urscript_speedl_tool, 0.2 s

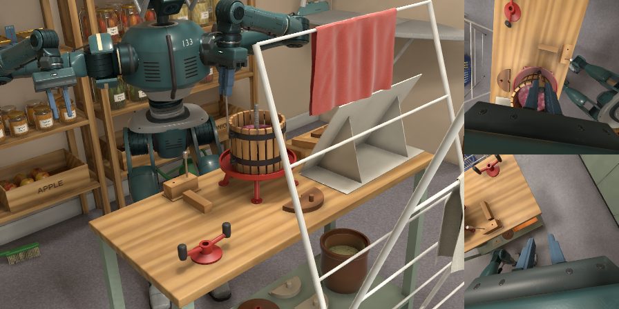R -498 487 1368, 18 91 -37, -90 0 -44, 26. L -39 438 1356, -11 99 -8, -63 -1 78, 13. Base. Camera 768, -2 42 91, 100 5 0

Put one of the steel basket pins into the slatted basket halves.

speedl(in_tool([0.000, 0.000, 0.000, 0.00, 0.00, 0.00]), a=5) # right
rq_move(194) # right
speedl(in_tool([-0.021, 0.001, 0.004, 0.00, 0.00, 0.00]), a=5) # left
rq_move(255) # left
set_base([0.000, 0.000, 0.00])
